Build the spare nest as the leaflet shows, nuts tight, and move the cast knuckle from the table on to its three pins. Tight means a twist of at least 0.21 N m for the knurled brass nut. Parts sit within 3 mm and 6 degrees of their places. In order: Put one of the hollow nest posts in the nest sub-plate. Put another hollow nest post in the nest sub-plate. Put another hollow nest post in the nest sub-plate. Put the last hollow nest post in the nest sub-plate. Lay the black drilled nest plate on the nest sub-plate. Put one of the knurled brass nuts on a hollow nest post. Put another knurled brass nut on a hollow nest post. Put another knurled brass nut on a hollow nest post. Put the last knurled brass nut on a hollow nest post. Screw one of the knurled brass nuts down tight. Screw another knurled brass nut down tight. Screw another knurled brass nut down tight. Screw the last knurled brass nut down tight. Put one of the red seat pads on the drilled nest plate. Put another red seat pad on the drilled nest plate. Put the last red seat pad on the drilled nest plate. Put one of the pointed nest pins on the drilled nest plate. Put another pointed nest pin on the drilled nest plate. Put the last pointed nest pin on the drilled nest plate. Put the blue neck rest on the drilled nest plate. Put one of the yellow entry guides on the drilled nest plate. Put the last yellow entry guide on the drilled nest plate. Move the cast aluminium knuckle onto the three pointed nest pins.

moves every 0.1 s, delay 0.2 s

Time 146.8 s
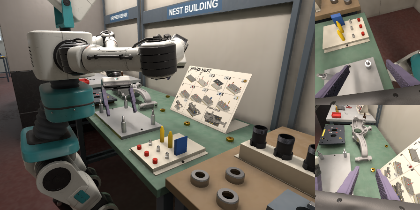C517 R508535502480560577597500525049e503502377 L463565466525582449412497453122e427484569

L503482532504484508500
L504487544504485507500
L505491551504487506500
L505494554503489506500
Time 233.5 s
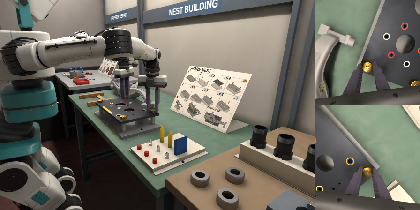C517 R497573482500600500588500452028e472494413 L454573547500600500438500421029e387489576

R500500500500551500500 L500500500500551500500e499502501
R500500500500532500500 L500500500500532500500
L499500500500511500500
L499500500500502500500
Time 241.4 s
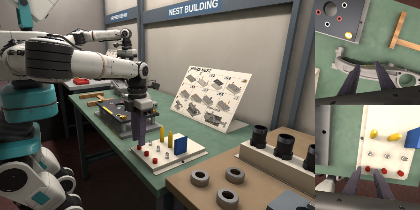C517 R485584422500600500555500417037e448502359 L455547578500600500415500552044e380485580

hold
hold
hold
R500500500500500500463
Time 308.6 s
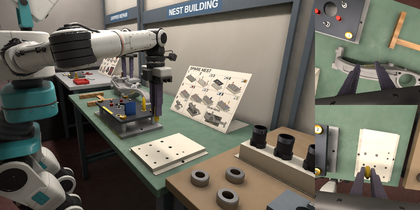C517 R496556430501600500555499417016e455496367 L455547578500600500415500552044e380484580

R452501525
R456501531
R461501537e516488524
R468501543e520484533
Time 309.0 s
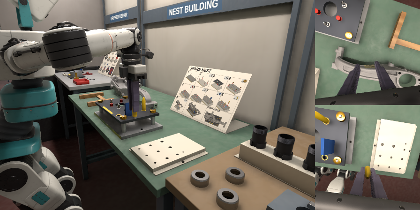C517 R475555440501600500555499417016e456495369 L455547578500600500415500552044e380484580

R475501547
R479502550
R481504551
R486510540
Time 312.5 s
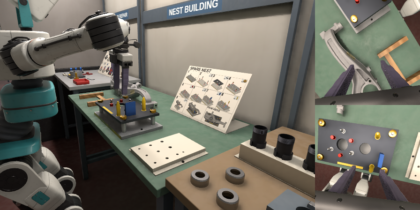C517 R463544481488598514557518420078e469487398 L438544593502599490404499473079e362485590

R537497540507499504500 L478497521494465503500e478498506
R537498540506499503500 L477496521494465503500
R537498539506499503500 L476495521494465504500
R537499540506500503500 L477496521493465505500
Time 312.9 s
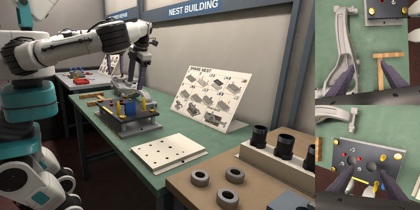C517 R479542498479595524556532424078e472490413 L428542602505598483431491428079e352485593

R534500536505500502500 L479496520492465505500
R528501529505499502500 L481496518492465505500
R518500519 L480496518492465505500
R508501508501500500500 L478495519491466506500
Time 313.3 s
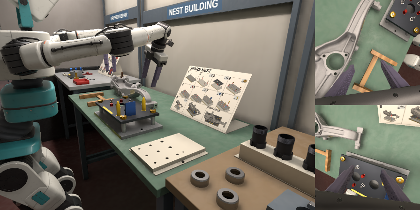C517 R494541514473591531555541428078e470493433 L419541611510596475479478405079e344486595

R502500502 L476495522491466506500
L474495524490466506500
L475496523491470505500
L479497520493476505500e492497499
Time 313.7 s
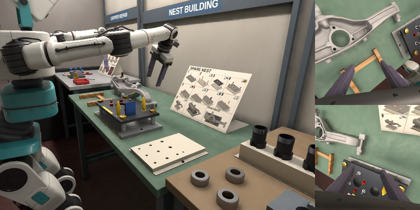C517 R497541517471590533555543429078e469493438 L409538619516594469531465411079e338488596

L487497513496485503500e497496500
L495498506499494501500
L499500501500499501500
L500500500
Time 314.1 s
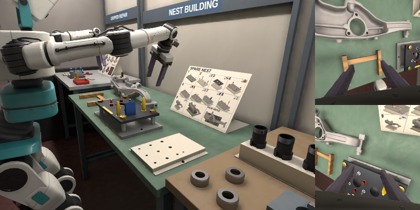C517 R497541517472590533555543429078e469493437 L401537627522592466558460429079e335488596

hold
L500500500500500500500 B500500502
B500500508
B500500516
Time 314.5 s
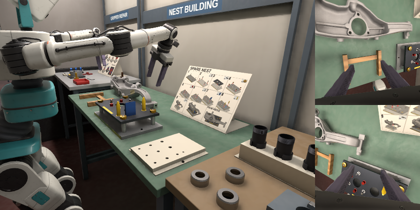C517 R497541517472590533556543429078e469493438 L401537627521592466559461429079e336487596

B500500524
R499500501 L499500500 B500500532
L499500500 B500500541
R499500501 L499500501 B500500548
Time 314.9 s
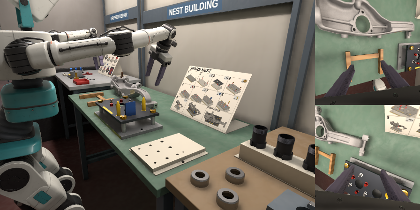C517 R493541527470590531560543433078e470493446 L389537630523592468563461433079e326487594

L499500501 B500500554
R500500501 L499500500 B500500560
B500500566
L499500500 B500500571
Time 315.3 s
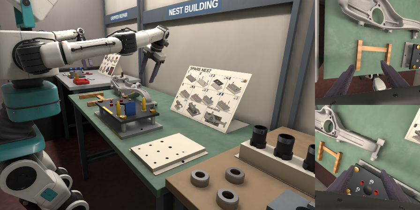C517 R482541546466590526569543442078e471493465 L365537633528592471572460443079e305488588

B500500575
B500500578
B500500580
R499500501 B500500582
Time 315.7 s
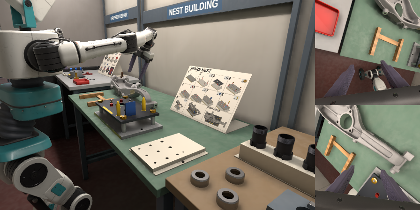C517 R460542572461590518580543458078e467493491 L327537631533592478583460460079e278488574

B500500582
B500500582
L500500499 B500500580
B500500578
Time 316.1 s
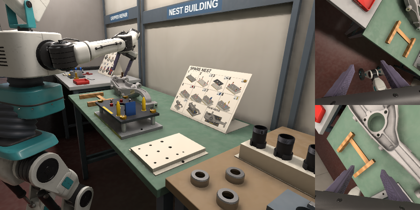C517 R429542595458590508588543480078e456493519 L286537619538592487590460482079e252488551

L500500500 B500500575
B500500572
R501499500 B500500567
B500500562
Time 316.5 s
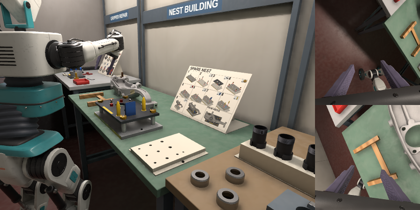C517 R396542609457590497590543501078e440493541 L251537599540592496592460503079e234488525

R501500500 B500500555
L501500500 B500500549
B500500542
R501500500 L501500501 B500500534
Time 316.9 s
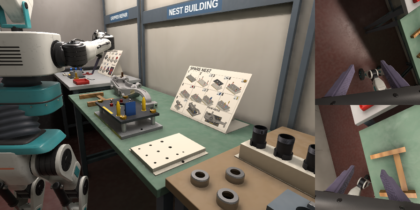C517 R366541614458590489588543519078e426493554 L226537576540592504589460521079e225488503

B500500526
B500500518
R502500500 L501500501 B500500509
B504500504
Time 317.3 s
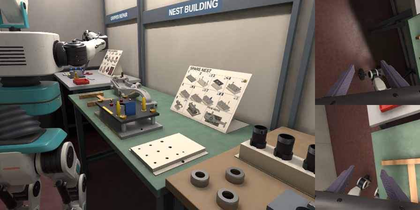C517 R354541615459590486587543526078e418493560 L218537565539592507587460528079e222488492

B514500505
B529500509
B543501513
R499502502 B553501517
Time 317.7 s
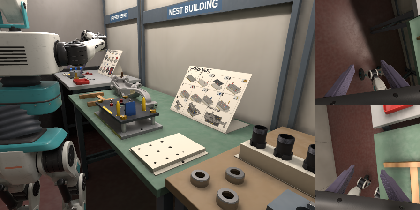C517 R352541618459590486586543527078e416493567 L215537566539592508587460530079e221488496

B557501519
B555501518
B548501515
B537500512
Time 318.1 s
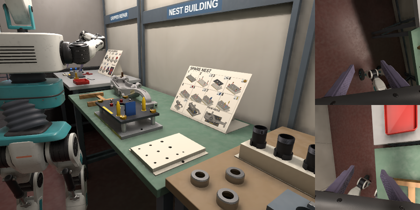C517 R337542644460590483584543532078e406493593 L204537584539592510585460535079e215488512

B524500508
hold
B500500496
B499500488
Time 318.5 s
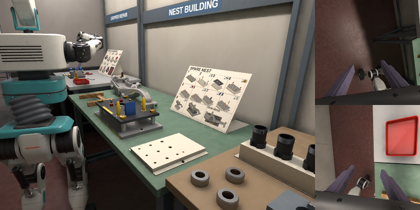C517 R331542655461590481583543534078e400493606 L199537592538592511584460537079e212488521

B501500481
B503500474
L500500501 B504500467
R501500500 B504500460
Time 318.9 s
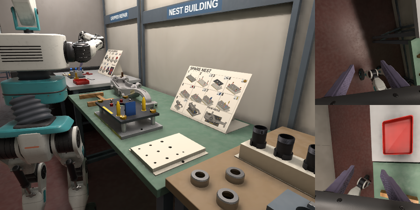C517 R337541655460590484585543531078e406493603 L203537598539592510585460534079e213488528

R501500501500501501500 L501500501 B505500453
R501500500 L501500501 B505500447
R501500500500500500500 B506500441
B506499436
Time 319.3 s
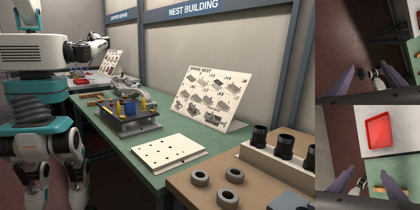C517 R357541657458590489588544519078e420493596 L217537617540592504589460522079e217487548

L501500500 B506499432
B506499428
R501500499 B507500424
B507500421
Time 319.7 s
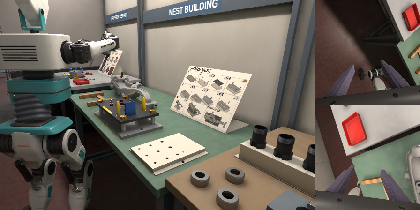C517 R387541654457590498590543501078e437493581 L242537643540592496592460504079e229487576

L500500501 B507500419
B508499418
B508499417
B508499417
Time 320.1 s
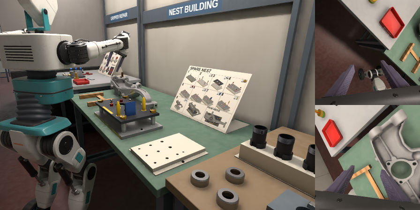C517 R422542642457590509588544479078e454493559 L279537667538592487590460482079e251487606

B507500418
B507500419
B507499421
B507499423
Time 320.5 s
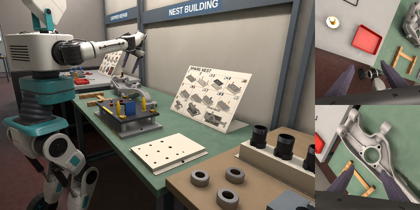C517 R455542622461590519580544458078e464493534 L322537682533592478583460460079e279487630

B507500426
B507500430
B506500435
B505499440
